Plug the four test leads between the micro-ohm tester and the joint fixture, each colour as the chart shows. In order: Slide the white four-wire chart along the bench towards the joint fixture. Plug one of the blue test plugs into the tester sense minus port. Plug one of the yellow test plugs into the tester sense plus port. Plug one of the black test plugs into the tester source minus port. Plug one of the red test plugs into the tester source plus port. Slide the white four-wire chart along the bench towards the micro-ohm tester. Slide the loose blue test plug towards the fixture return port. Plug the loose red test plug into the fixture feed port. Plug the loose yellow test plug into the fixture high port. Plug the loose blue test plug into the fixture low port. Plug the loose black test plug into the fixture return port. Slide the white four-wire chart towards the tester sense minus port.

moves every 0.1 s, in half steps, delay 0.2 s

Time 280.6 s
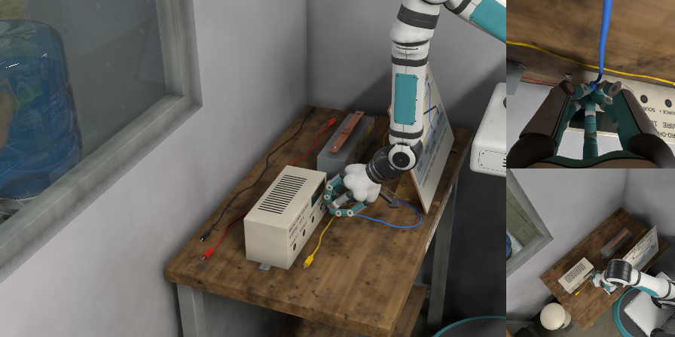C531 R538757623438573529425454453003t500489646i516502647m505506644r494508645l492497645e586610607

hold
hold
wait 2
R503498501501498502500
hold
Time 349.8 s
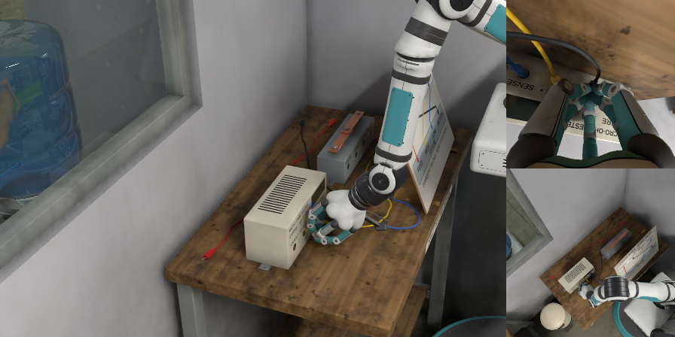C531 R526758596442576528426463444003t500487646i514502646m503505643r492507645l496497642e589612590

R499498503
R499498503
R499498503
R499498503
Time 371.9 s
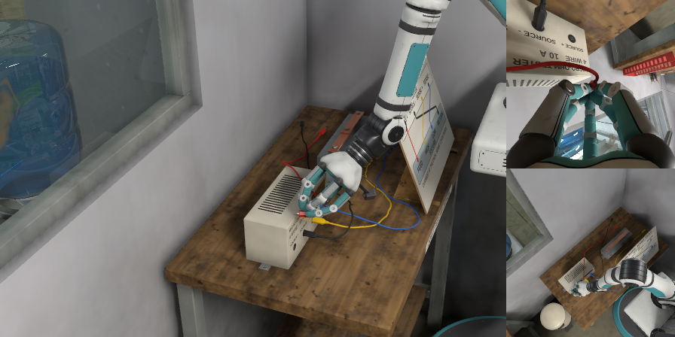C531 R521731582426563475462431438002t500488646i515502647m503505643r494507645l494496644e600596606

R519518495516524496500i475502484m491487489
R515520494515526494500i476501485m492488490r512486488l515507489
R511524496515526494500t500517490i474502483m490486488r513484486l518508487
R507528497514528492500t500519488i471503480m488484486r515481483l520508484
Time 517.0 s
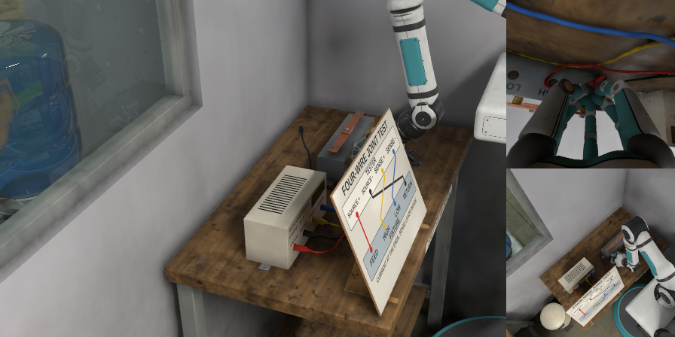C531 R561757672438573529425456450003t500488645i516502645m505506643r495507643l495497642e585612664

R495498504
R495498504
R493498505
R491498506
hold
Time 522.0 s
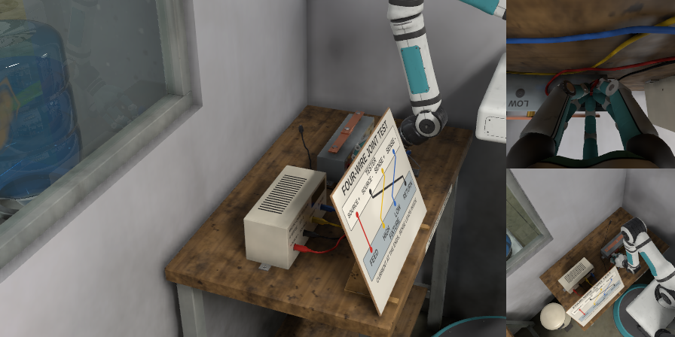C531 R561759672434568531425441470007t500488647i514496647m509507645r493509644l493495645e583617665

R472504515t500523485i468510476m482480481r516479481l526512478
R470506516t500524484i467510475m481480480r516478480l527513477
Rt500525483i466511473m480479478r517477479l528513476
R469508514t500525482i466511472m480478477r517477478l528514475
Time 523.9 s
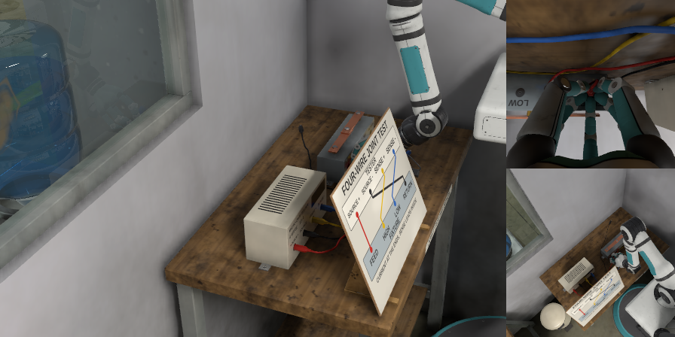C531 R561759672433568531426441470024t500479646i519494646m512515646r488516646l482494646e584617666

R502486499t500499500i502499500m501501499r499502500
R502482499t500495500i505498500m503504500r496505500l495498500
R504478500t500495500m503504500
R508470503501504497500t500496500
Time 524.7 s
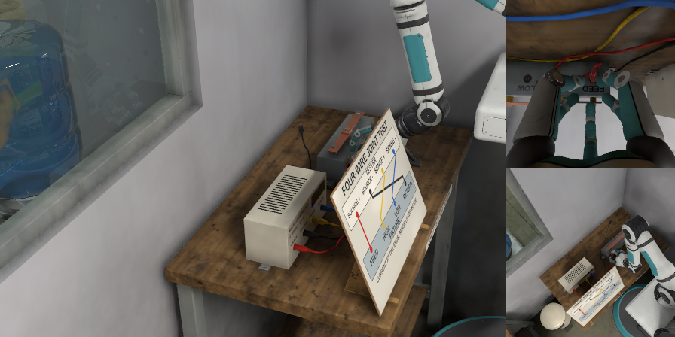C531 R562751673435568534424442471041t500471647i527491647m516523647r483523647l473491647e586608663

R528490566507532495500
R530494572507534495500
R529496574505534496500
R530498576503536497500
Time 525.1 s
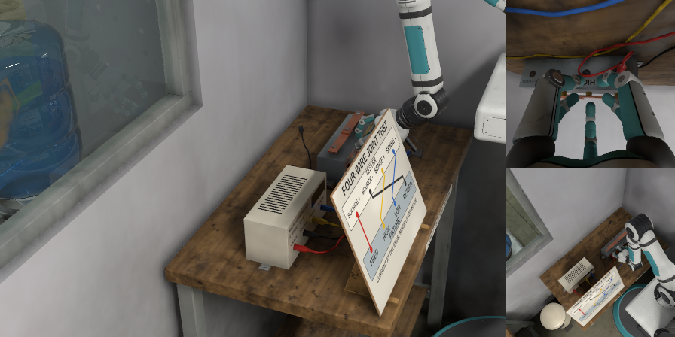C531 R569748687448569550416447487042t500471647i527491647m517523647r483523647l473491647e590603664

R530498576504536499500
R529496574504536500500
R528498573503536501500
R527498573501536502500
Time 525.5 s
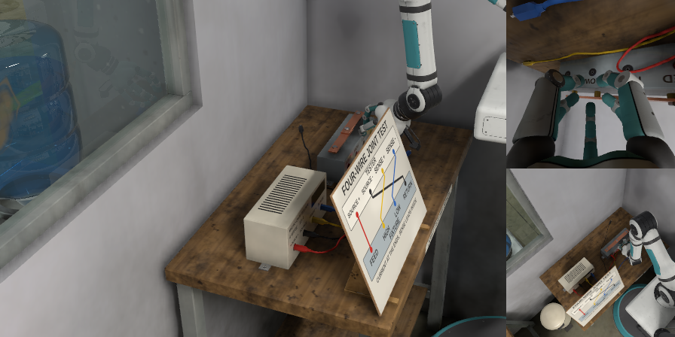C531 R575747704464569563415448508042t500471647i527491647m517523647r483523647l473491647e594603669

R528498573501536502500
R528496571501536504500
R528498571502536506500
R527498569503534507500
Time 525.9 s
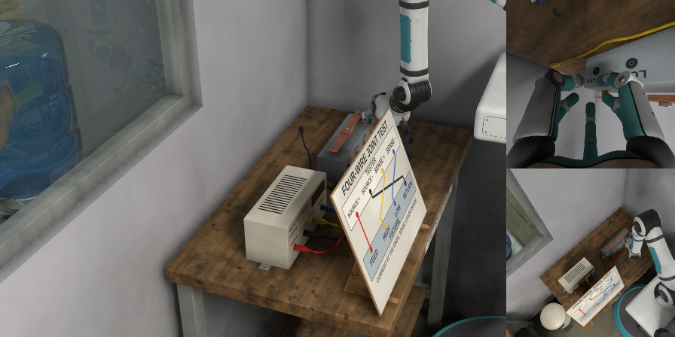C531 R582747720481568571421446530042t500471647i527491647m517523647r483523647l473491647e598603673

R527498569501534508500
R527496569501534508500
R526496567502534510500
R526498565500534511500
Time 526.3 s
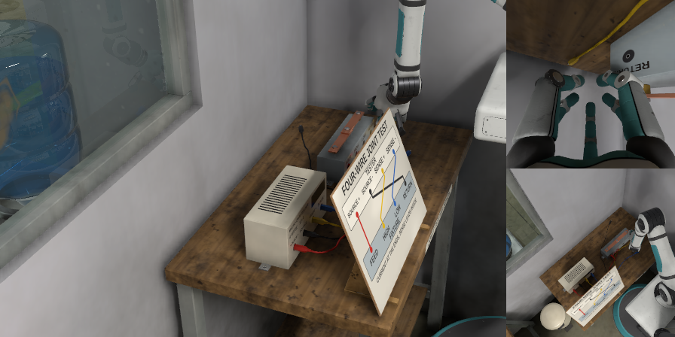C531 R588747734495566575433442546042t500471647i527491647m517523647r483523647l473491647e601604677

R525502563501532513500
R522506556501528513500
R518508547500526511500
R513512534497522510500
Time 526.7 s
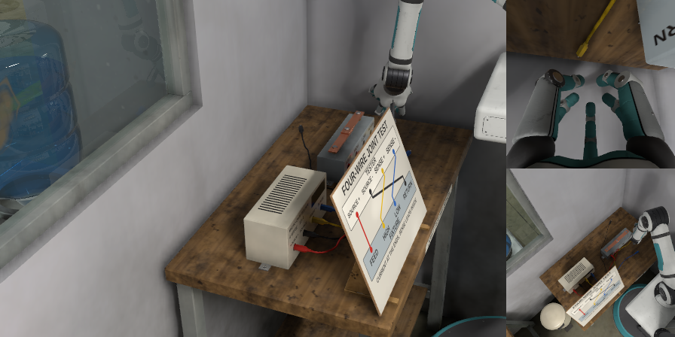C531 R593747748508566575451437561042t500471647i527491647m517523647r483523647l473491647e605607682

R509514522498516507500
R506516510497510503500
R503518503497508503500
hold
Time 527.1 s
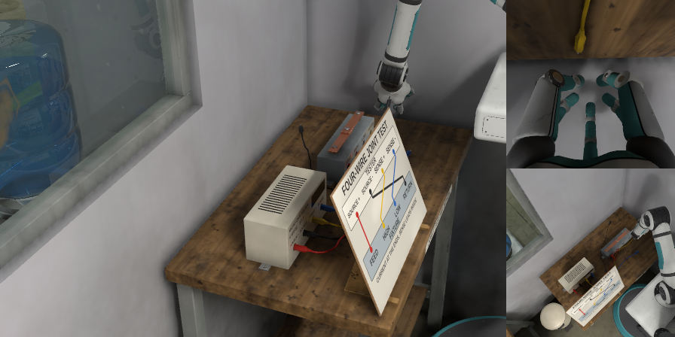C531 R597751757516568572468435569042t500471647i527491647m517523647r483523647l473491647e606612686

R502502499
hold
hold
hold
hold
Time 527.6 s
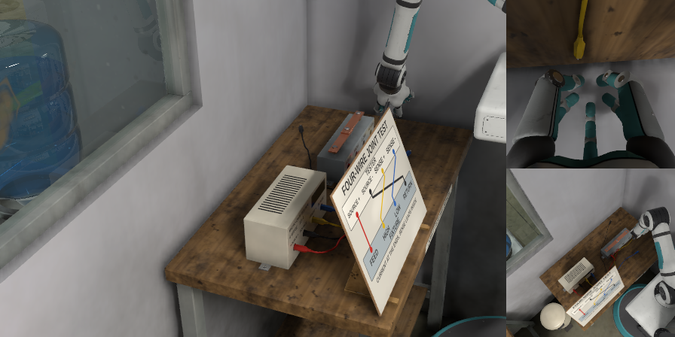C531 R597753757517569570470435570042t500471647i527491647m517523647r483523647l473491647e606613686

R501498497
hold
hold
R501498497
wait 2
R499498492499494496500t500503500i496501500m498497500r502497500l504501500
R498498484498486494500t500505500i495502500m497496500r503495500l506502500
R496498478500480494500t500505500i495502500m497496500r503495500
R496496474499478492500t500505500i495502500m497495500r504495500l506502500
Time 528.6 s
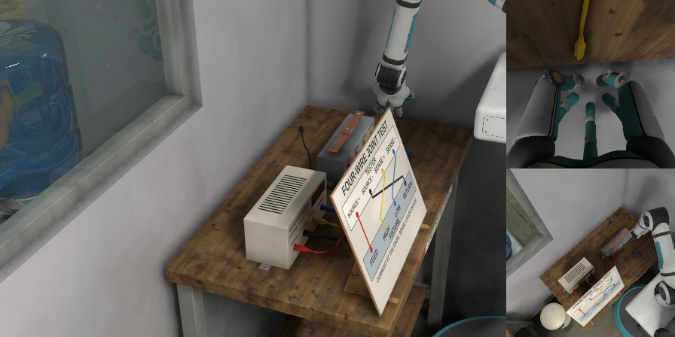C531 R597753756516569570467437570039t500472647i526491647m516522647r484522647l474491647e606612686

R494498468496472491500t500505500i495502500m497495500r504495500l506502500
R492498464496468489500t500505500i494502500m497495500r504495500l506502500
R494498462496466489500t500505500i494502499m497495499r504495499l506502499
R493498460496466491500t500505500i494502499m496495499r504495499l507502499
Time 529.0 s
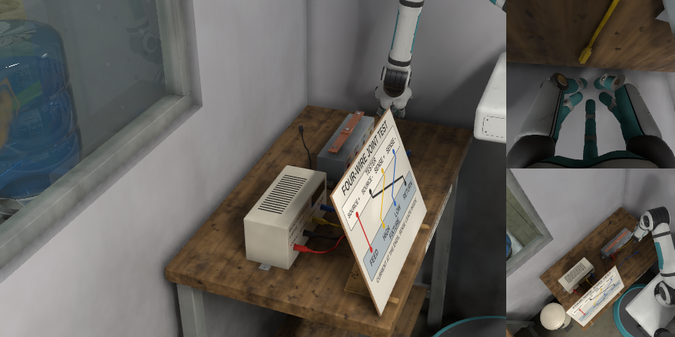C531 R595753750507570571450441563026t500479647i520494647m512517647r488516647l481494647e606610684

R493498460497466493500t500505500i494502500m497496500r504495500
R492500458497464493500t500505500m497496500r503496500l505502500
R492500458497464493500t500505500i495501500m497496500r503496500l505502500
R492498458495464493500t500505500i494502500m497496500r503495500l505502500
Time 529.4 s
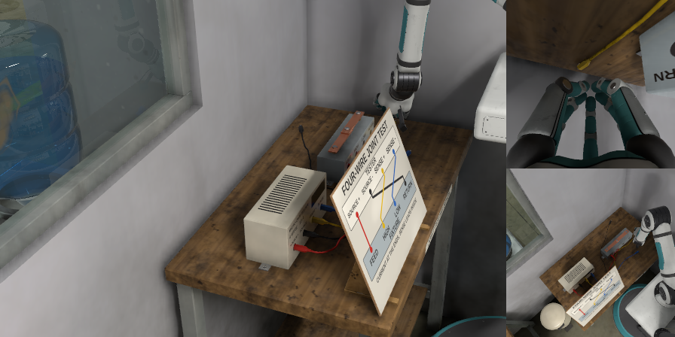C531 R593753742495571570433446551014t500484647i514496647m509512646r492511647l487496647e607608684

R492498458496464495500t500506499i494502499m497495499r504494500l507502501
R493498455496464495500t500506499i492503501m496495499r505493501l508503501
R493498455495464498500t500507499m495493501
R491498456496464500500t500504498i492502499m495493500r505492498l508503497
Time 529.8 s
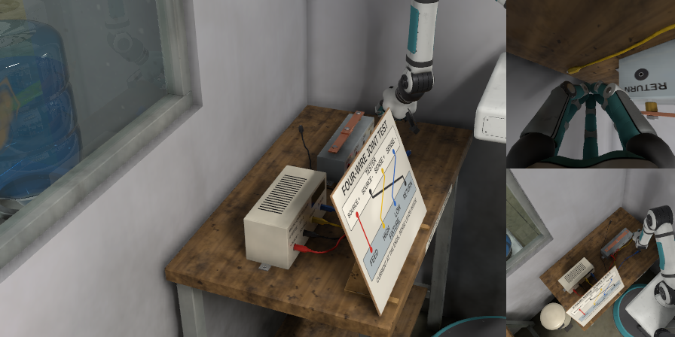C531 R590753733481574565419451532007t500488648i510497648m507510648r494509649l490497649e609605684

R489500455496464500500t500508496i488504495m494492494r508488494l512504494
R491500454496462500500m494492492
R491498454496462501500t500509496
R492498452494464502500t500508496m494492494
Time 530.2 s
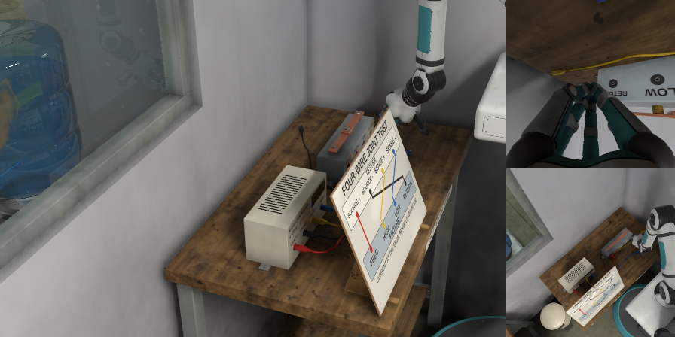C531 R587753722464577553412454507005t500488649i509497651m507508650r495508651l493497651e612603685

R491498454495464504500l509504496
R491500454495464504500t500507496i490504495r507489495l508504496
R491500454495464504500m494492495
R491498454496464506500r507490494
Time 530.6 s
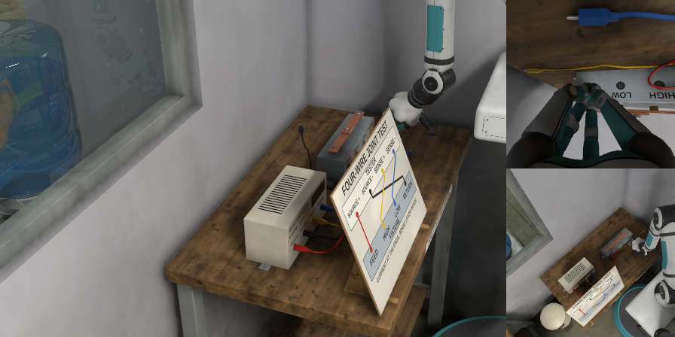C531 R584753713452577541413452487006t500489649i508497651m508509649r496508651l493498650e615602686

R491498454498462507500m495492495r508489494l508504496
R491500454498462507500t500506496i491504495
R489502455496464506500l507504496
R488502458497464508500r508489493
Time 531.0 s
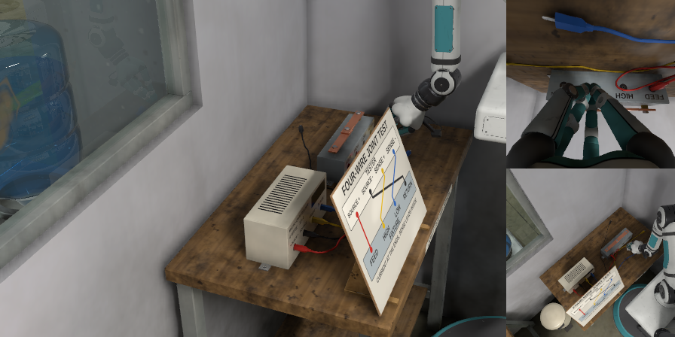C531 R581753702440576524421449465006t500489649i508497651m508509649r496509651l493498650e618603688

R486502458498464507500t500506496m495492494
R483504457498464507500i491504496l506504497
R478508459498466507500t500505496m495492495r508490493l505504497
R474512465500470506500l505504496
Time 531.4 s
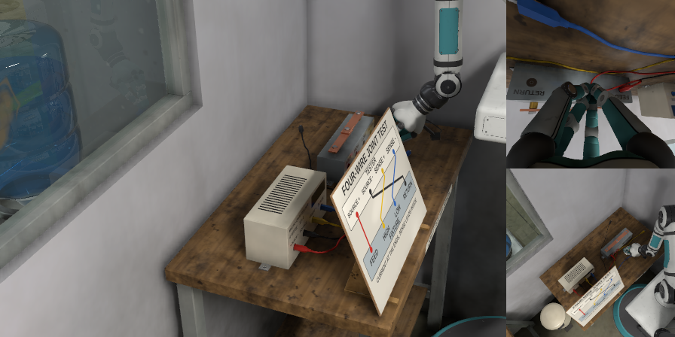C531 R578754692432573505436445446006t500488648i508497651m509509649r497509651l494498650e620606690

R471518469500476506500i491504495m495492495r508490493l504504496
R466522474500484504500
R470520484501492502500r508490494
R477516490t500505497m495493495l504504496
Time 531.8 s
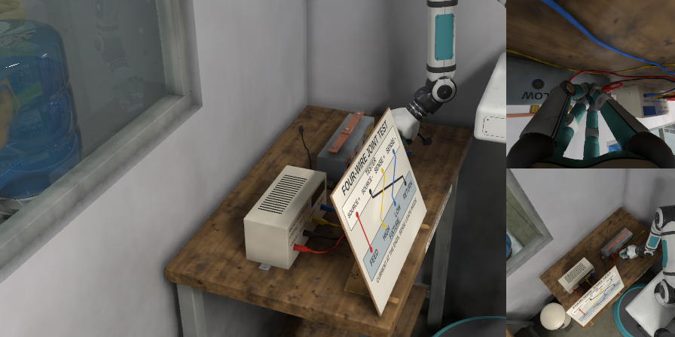C531 R572756684430570490452442434007t500488647i508497651m510509649r498509650l494498650e616611691

R483516494i491504495
R483518496
R488520496
R492518497m495493496
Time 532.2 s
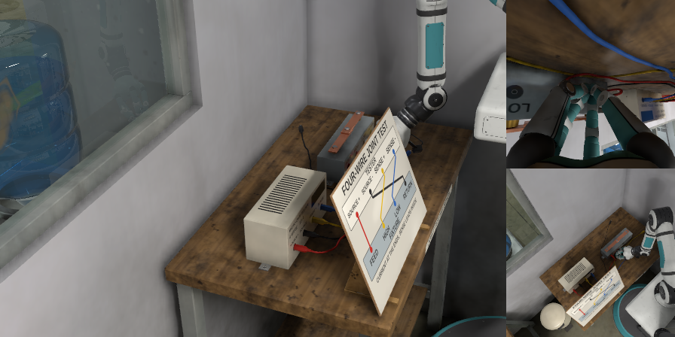C531 R565761681429570487455442432006t500488647i507497651m511508648r499508650l492498649e609617690

R497512499t500514491i476509486m486483486r514479485l520508487
R500508500t500524484i463513473m478473474r522467472l534512474
R500506500t500528480i457515464m474469466r525462464l541514466
R502506499t500527481m474470467r524462465l540513467
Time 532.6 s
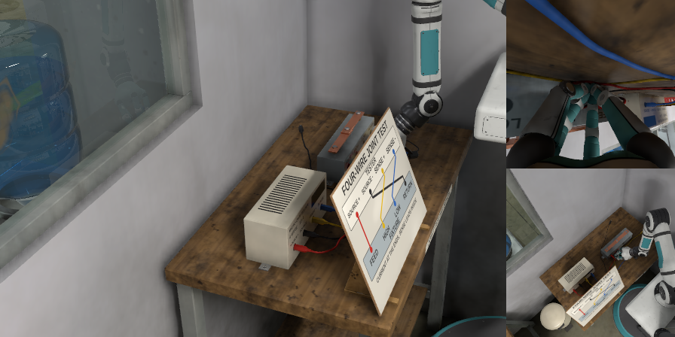C531 R563765681429570487455442432005t500489646i506497650m511507648r500507650l493498649e607620690

R507504495l540512467
R512504493t500526482m473470468
R519504488r522462465l540511466
R524504484t500527481m472470467l541511465
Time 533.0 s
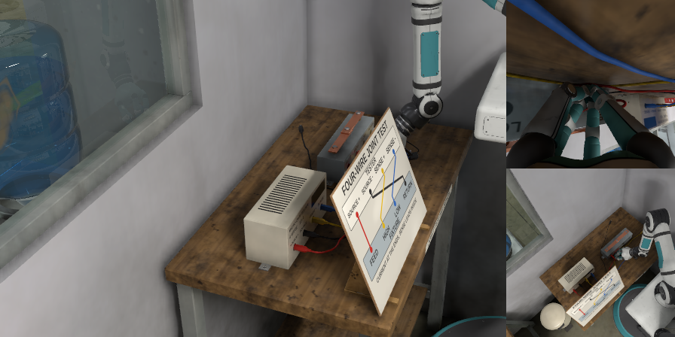C531 R564766681429569487455442432003t500492645i506498650m512506647r502507649l495500649e607620690

R529504480r521462465
R530504478i457514464m471470467
R531504475
R528504474l542511465
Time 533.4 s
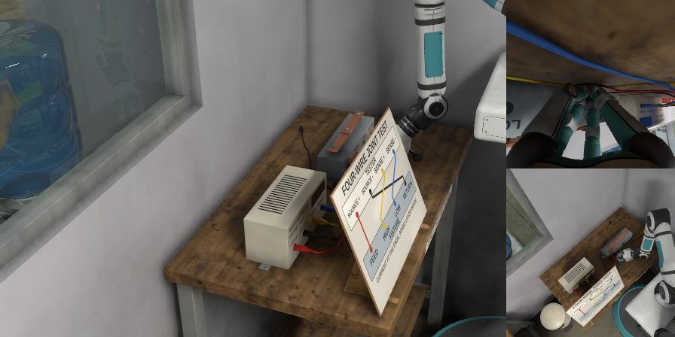C531 R567766679429569488455442432003t500492646i506498650m512506648r502507649l495501649e609621691

R527504475
R523502476
R522502479m470470466
R517504483l542510465
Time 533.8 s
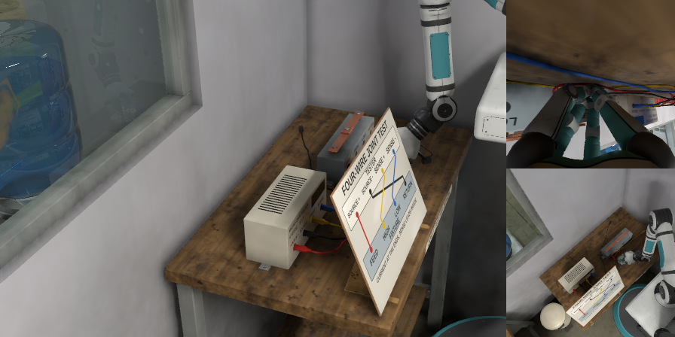C531 R572766675429569488455442432004t500492646i506498650m512506648r502507649l495501649e611621693

hold
Rr520461465
R506502493t500527480
hold
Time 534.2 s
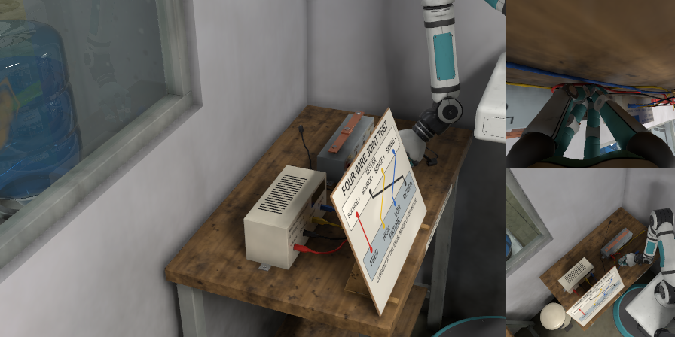C531 R575766672429569488455442432004t500492646i506498650m512506648r503507649l495501649e612622693

hold
R503498497
R502490499500500500500t500527481i459514466m471471467r520462466l541510466
R502482499t500516488i472509480m477480477r512473479l527506481
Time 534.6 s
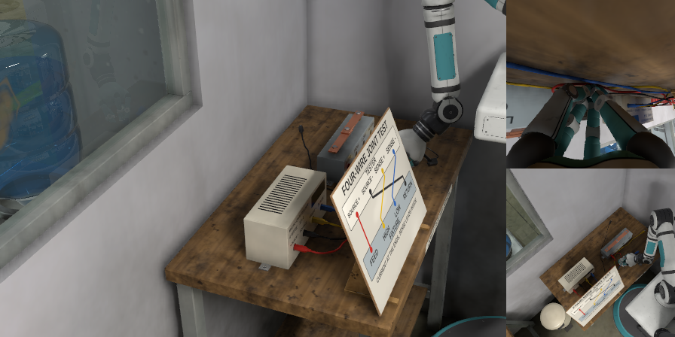C531 R575766672429569488455442432004t500492646i506498650m513505648r503507649l495501649e612622693

R500478500t500494498i495502492m492500493r498496493l503498493
R502476499501506497500t500484500i518495497m503516498r485515498l481491498
R506474500500512494500t500483501i521494497m505517499r483517498l478491498
R509474507500518494500t500485502i520495500m506514501r485515500l480493500
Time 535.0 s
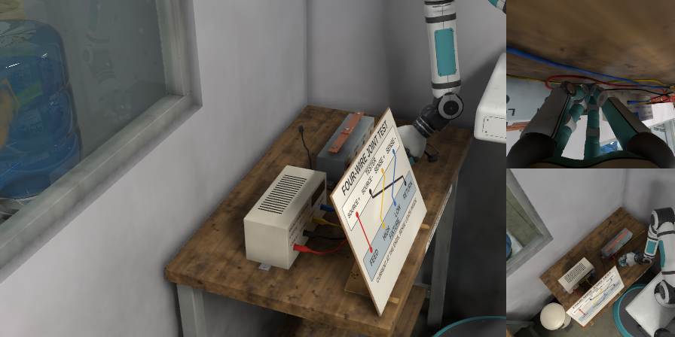C531 R575762672429570489453443433010t500486645i508496648m513509646r499509647l492498648e612617692

R509478518500522494500t500492500i512497500m503508501r490508500l488496500
R511480528501528491500
R512482536503532490500
R514484542503534492500
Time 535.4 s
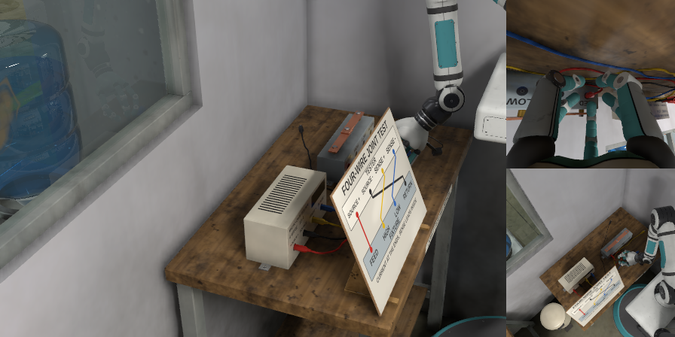C531 R577757675432573498442445440041t500471647i527492647m517523647r485523646l473491647e612612689

R516486547503536492500
R515490550503536492500
R514492552504536494500
R514492552505536496500
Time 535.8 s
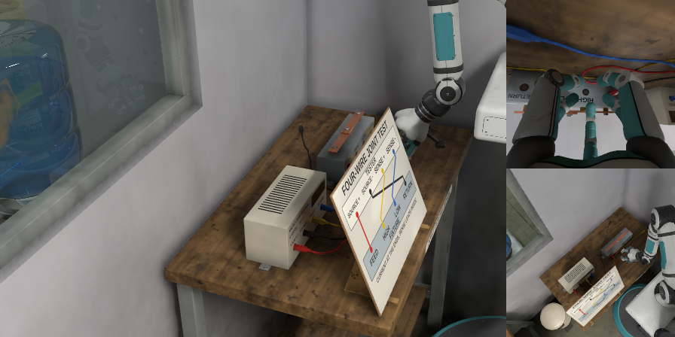C531 R580754686439577517425450457042t500471646i528491647m517524647r483523646l472491647e612605686

R515490554505536496500
R515492554505536496500
R515492554505538496500
R514492552506538498500
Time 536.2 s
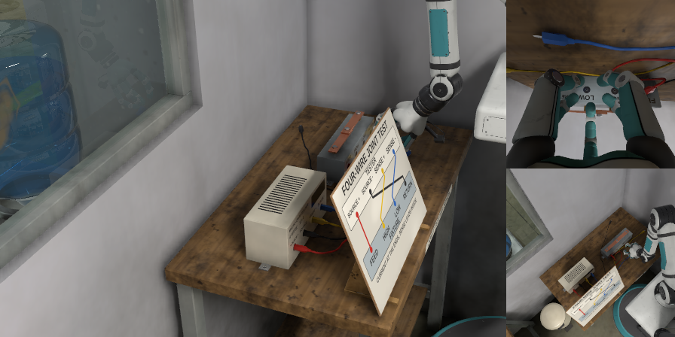C531 R583753698449579534414454477042t500471646i528491647m517524647r483523646l472491647e611603684

R514492552506536500500
R514492552504536500500
R514492552505536502500
R513492551505536502500
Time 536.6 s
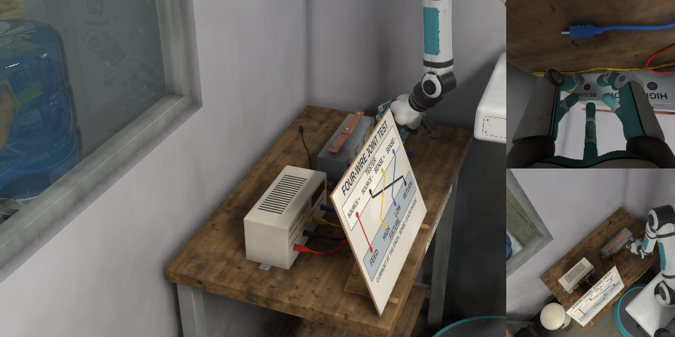C531 R587751712463578551411455503042t500471646i528491647m517524647r483523646l472491647e610601682

R513492551505536502500
R513492551506536504500
R513494549505536507500
R513494549505536507500
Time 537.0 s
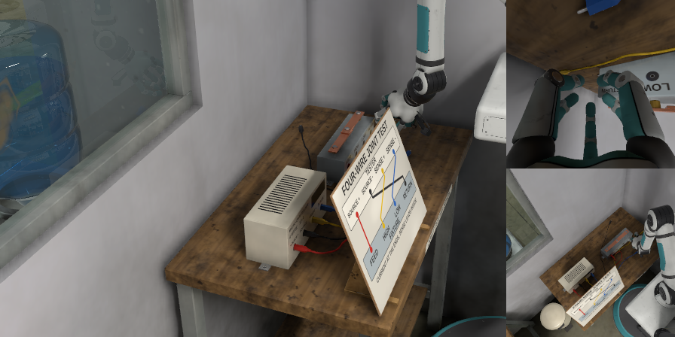C531 R590750722474575561415453522042t500471646i528491647m517524647r483523646l472491647e609601681

R513492549505536507500
R512492547506536509500
R511494545506534509500
R513496544504534509500
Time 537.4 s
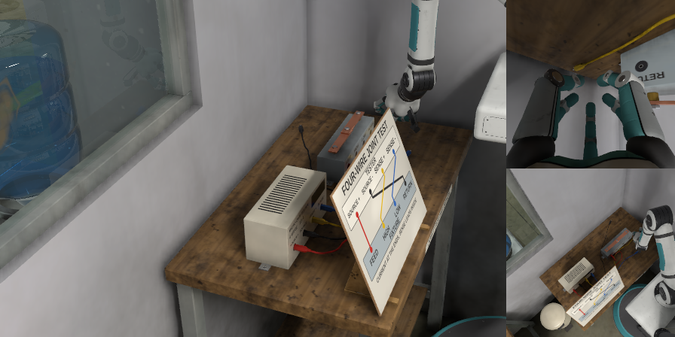C531 R593749735490571569429446545042t500471646i528491647m517524647r483523646l472491647e608603681

R512496542504534511500
R512498541505534513500
R508502538504534511500
R509506533502532510500
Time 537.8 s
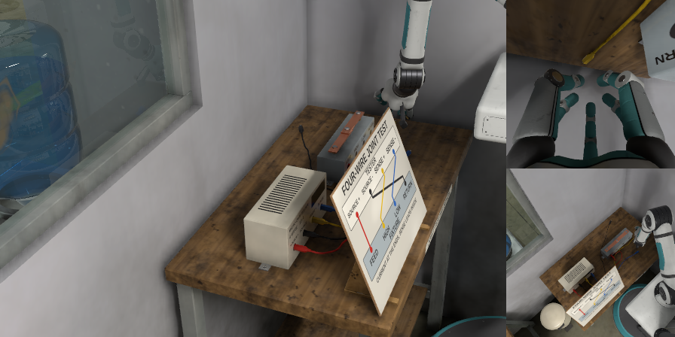C531 R596748743500569572444440558042t500471646i528491647m517524647r483523646l472491647e607604682

R506508526502528510500
R505510517502522510500
R504512509500518506500
R504512505501514504500
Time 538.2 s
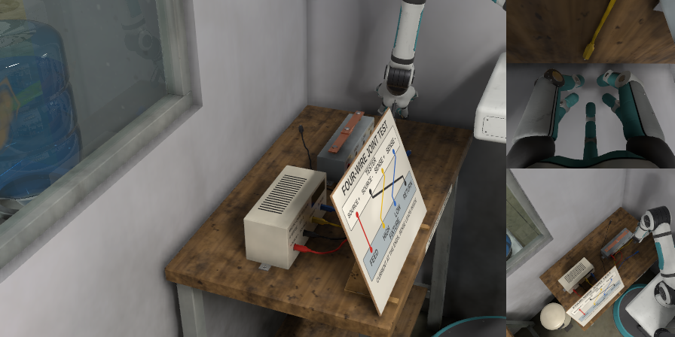C531 R598750750512568572465435568042t500471646i528491647m517524647r483523646l472491647e606609684

R501510502501508504500
R502506499499504503500
R502500499
hold
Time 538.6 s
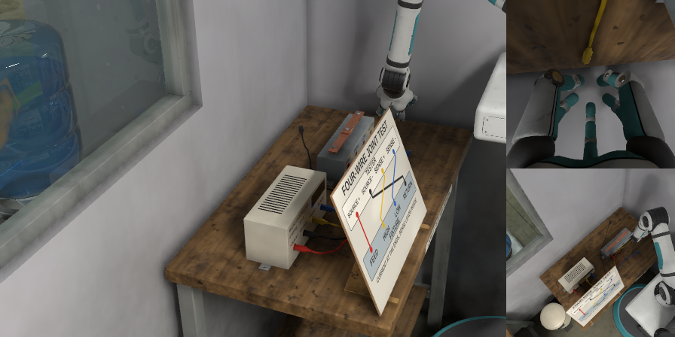C531 R598753751516569571472434570042t500471646i528491647m517524647r483523646l472491647e605612685

hold
R502512499
R502528499
R502538499502502499500
R502538499
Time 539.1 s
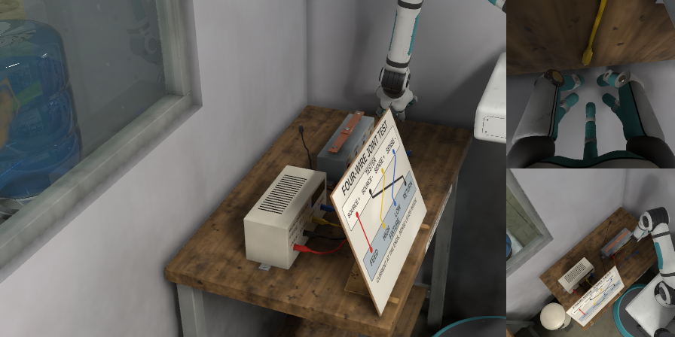C531 R598754751516569571472434570042t500471646i528491647m517524647r483523646l472491647e605613685

R501532497
R501524497
R501514497
R501506497t500500501i498500500m499498500r501499500l502501500
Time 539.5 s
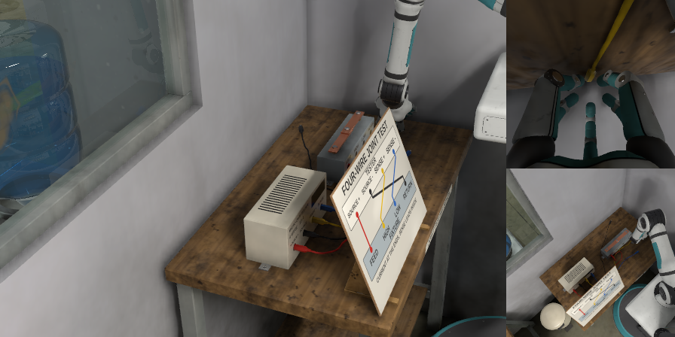C531 R598763751517568571473434570042t500471646i528491647m517524647r483523646l472491647e603622687

R499504498t500502501i494501500m497495500r503496500l505502500
R499506496t500505502i491502500m495493500r505493500l508503500
R499506496t500507502i489503500m494491500r506492500l510503500
R499504496t500508502i488503500m494491500r507491500l511503500
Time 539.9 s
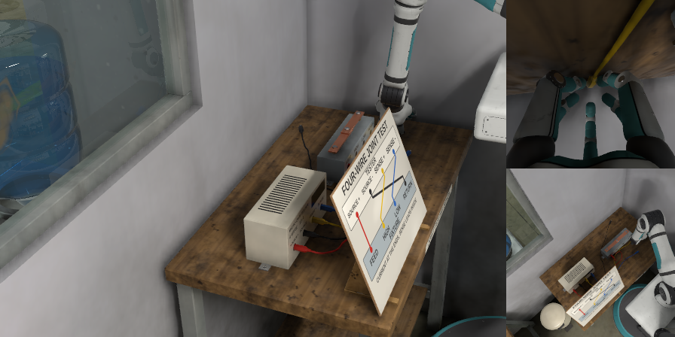C531 R598764751517568571473434570037t500476645i526492647m516522647r484522646l474492647e602622687

R499504498t500507501i492501499r506491500l511503500
R499504498i490500498m496495500r503495500l506502500
R499504496t500502499i491498497m499498499r501498499l502501499
R499504496t500510495i479501491m492489493r507490493l512504493
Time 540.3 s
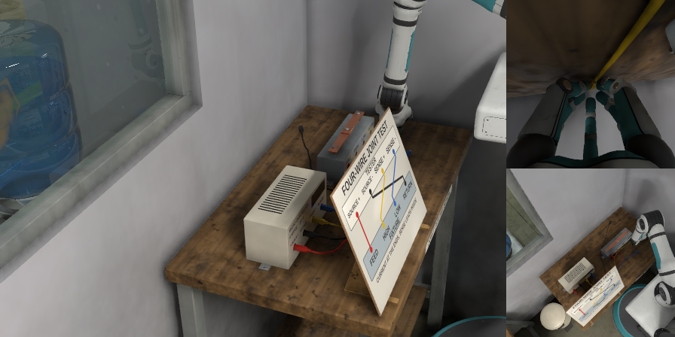C531 R598765750517568571473434570016t500484647i521498649m509513647r491513647l485495647e602623687

R499504496t500516491i470503484m487482486r512483487l521507486
R499504496t500518490i468503481m486482485r513482485l522507484
R500504496t500515490m488485487r511484487l519507486
Rt500514491i474500484m490486488r510486488l516506488
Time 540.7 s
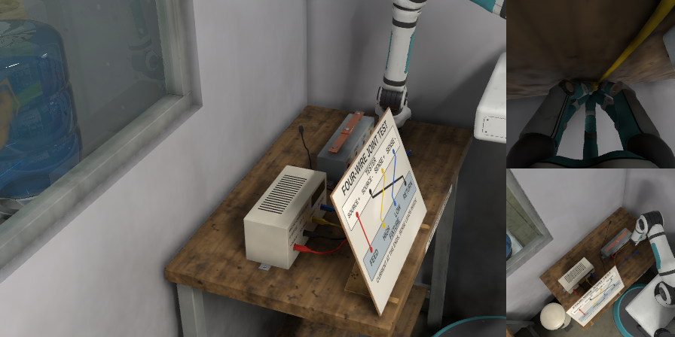C531 R597766750517568571473434570004t500489646i518503648m506507645r494508645l491497645e601624687

R500504496t500512493i476499486m491487490r509487490l515505490
Rr509488490l514505490
Ri477499487r509488491
R500502496t500511493m492488491l513505491
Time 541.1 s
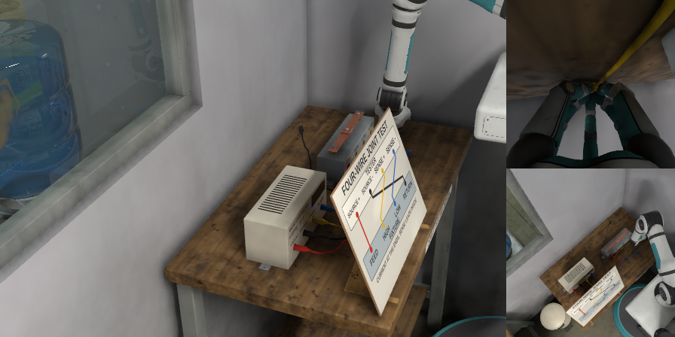C531 R597766750517568572473433569004t500489646i517504647m505508645r494507644l492497645e601624687

R500498496r508489491
R500492496t500511494i478498488m492489492r508489492
R501484497t500511494l512505492
R502476499
